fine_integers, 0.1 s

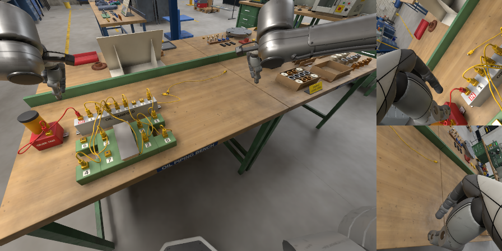R 625 -348 252, -5 -31 -95, 99 -17 0, 12, tips 15 30 134, 16 71 135, 7 47 80, -11 43 72. L 623 351 253, -6 30 -95, -98 -17 0, 12, tips 15 -30 134, 17 -71 135, 7 -46 80, -11 -43 71. Base. Head -9 46. Camera 134 -10 536, 69 -11 -72, -15 -99 0
62466,-34755,25206,22296,18804,-3569,1222,1524,3041,13413,1626,7092,13534,711,4673,7977,-1068,4300,7159,62261,35126,25279,-22392,18811,3540,1225,1521,-3012,13395,1652,-7067,13507,705,-4649,7953,-1090,-4337,7119,0,0,0,-1514,8006

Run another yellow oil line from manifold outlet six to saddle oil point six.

62433,-34799,25225,22305,18817,-3549,1199,1480,2964,13385,1627,7097,13549,704,4675,7989,-1070,4299,7168,62223,35079,25314,-22386,18804,3553,1232,1555,-3019,13398,1636,-7029,13502,697,-4661,7977,-1091,-4326,7090,2311,-4264,243,-1520,8005
